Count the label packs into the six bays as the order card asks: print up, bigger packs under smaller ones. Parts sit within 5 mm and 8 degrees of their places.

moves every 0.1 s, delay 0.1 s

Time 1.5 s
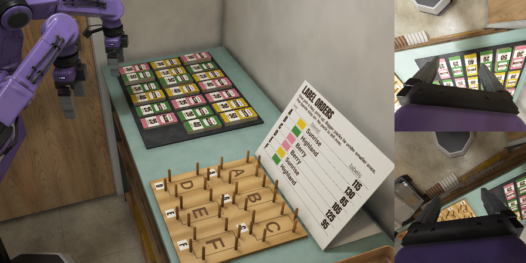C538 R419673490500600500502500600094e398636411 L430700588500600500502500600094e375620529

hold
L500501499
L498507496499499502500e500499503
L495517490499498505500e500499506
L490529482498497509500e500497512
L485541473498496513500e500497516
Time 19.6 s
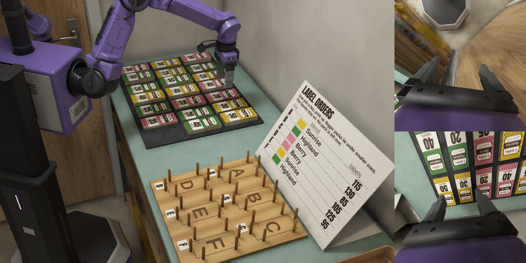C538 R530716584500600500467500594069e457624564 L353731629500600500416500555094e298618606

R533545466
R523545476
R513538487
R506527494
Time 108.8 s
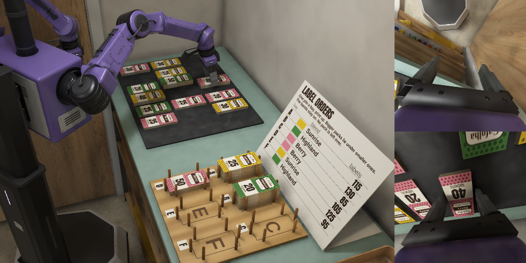C538 R517744638517598506469500595069e449657584 L378731627500600500436500577094e319618622

hold
R500500500
R500500500500500500460
R500500500500500500460
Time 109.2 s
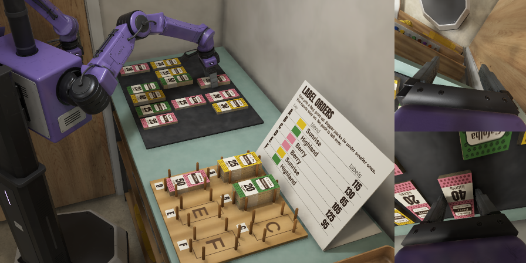C538 R517744638517598506469500595068e449657584 L378731627500600500436500577094e319618622

R500500500500500500460
R500500500500500500490
R500495500500500500490
R500485500500500500490
R500471496
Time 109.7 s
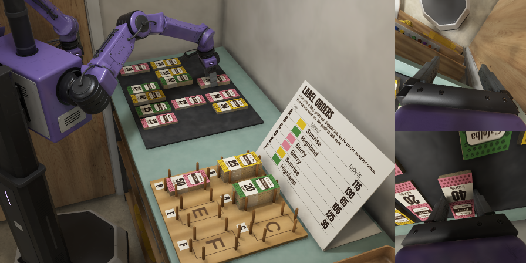C538 R517744638517598506469500595057e449658584 L378731627500600500436500577094e319618622

R501456489
R502450475
R504452458
R506463442e487458476
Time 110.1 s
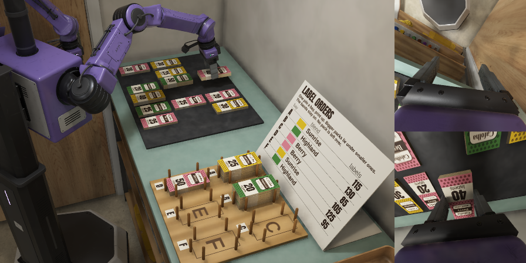C538 R517729632517598506469500595057e446647579 L378731627500600500436500577094e319618622

R508475432
R509486426
R510494424
R510498423
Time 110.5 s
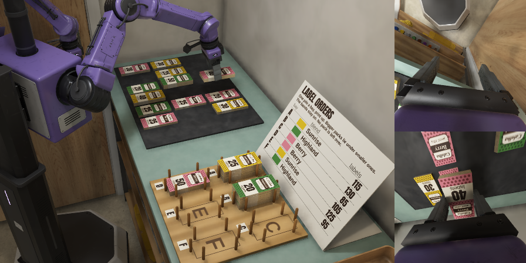C538 R520723610517598506469499595057e443635570 L378731627500600500436500577094e319618622

R511500423
R511501424
R511501424e508483469
R511501424e509485469
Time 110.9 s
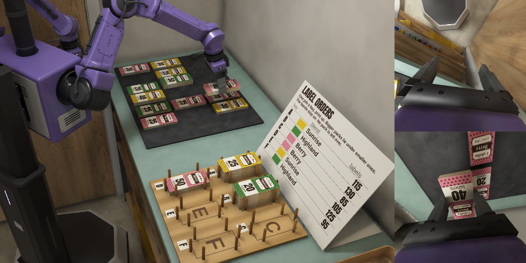C538 R523723588517598506469499595057e444629562 L378731627500600500436500577094e319618622

R511500424499499500500e510487468
R512500425
R512500425
R513500425
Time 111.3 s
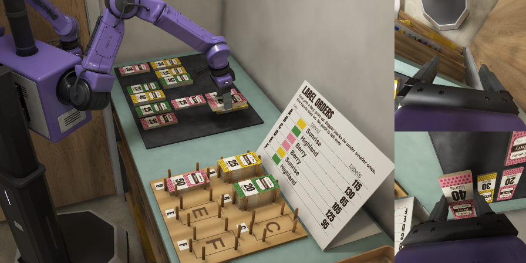C538 R528723561517598506468500595057e448623549 L378731627500600500436500577094e319618622

R513500424
R514500425
R514500425e516500464
R514501425e516503474
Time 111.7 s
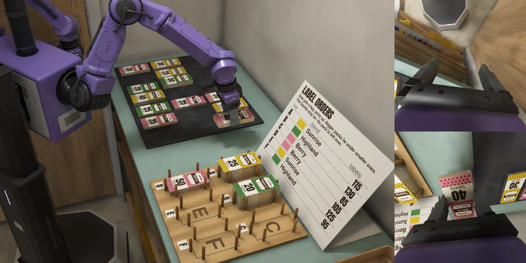C538 R532723537517598506468500595057e453622536 L378731627500600500436500577094e319618622

R514500425e518507482
R515500425e520510486
R515500425e522512485
R516500425500500500500e525515483
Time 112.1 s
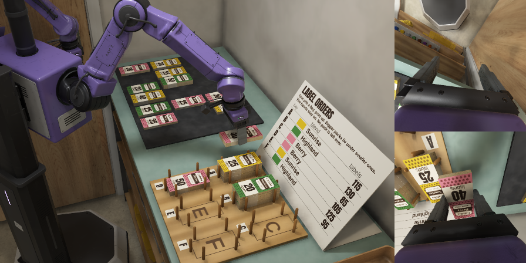C538 R537724513516598506468499595057e459624530 L378731627500600500436500577094e319618622

R516500425e526517478
R517500426e527520477
R517500426e526522472
R517500426499499499500e527527472
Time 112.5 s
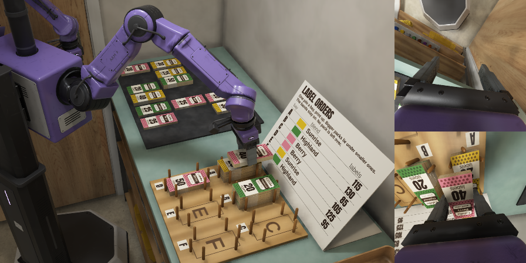C538 R542724489516599507467499595057e468630522 L378731627500600500436500577094e319618622

R517500426e525529466
R518500426e525534464
R518501426e524538459
R518503429e523544459
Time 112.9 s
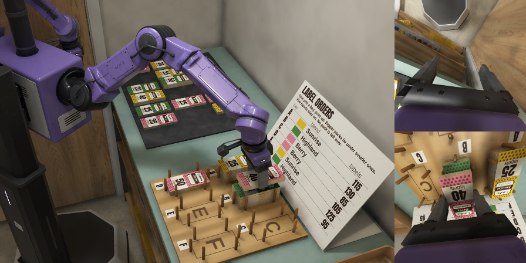C538 R547724466516598507466499594057e476641510 L378731627500600500436500577094e319618622

R517505434e519547458
R514507445e514545462
R511508460e510539471
R507508476e506528482
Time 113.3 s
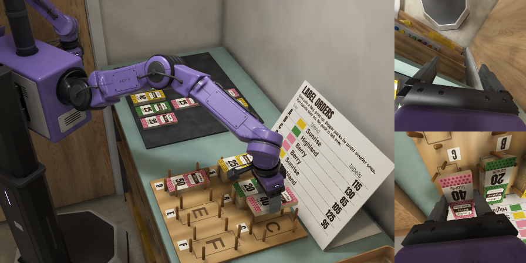C538 R552726446516599507466499594057e482655498 L379731627500600500436500577094e319618622

R504507489
hold
hold
R500500500
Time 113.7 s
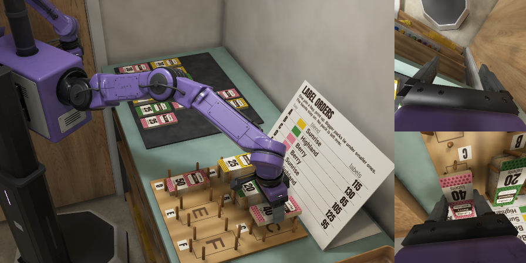C538 R553728443517598506466500594057e482659496 L378731627500600500436500577094e319618622

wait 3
R500503501
R500507501
R500516501
R500524501
